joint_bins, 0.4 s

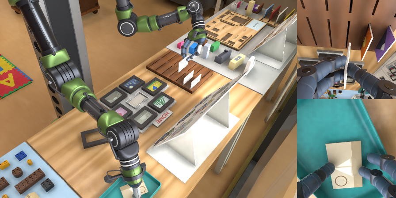R joints 10 25 71 -13 -60 -159, 670 -341 25, -2 2 -100, -88 47 3, 42, tips 0 -27 146, 12 39 146, -12 25 148. L joints 33 4 109 -133 90 -13, 478 307 122, -2 -57 -82, 100 -5 1, 0, tips 0 7 145, 12 -6 146, -12 -7 146. Torso joints 592. Base. Camera 924 -625 839, -41 57 -71, 79 61 4

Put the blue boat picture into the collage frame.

128 126 151 130 107 123 123 128 116 127 128 137 128 128 141 127 128 128 128 128 128 128 0 128 128 128 128 128 128 128 128 128 128 128 128 128
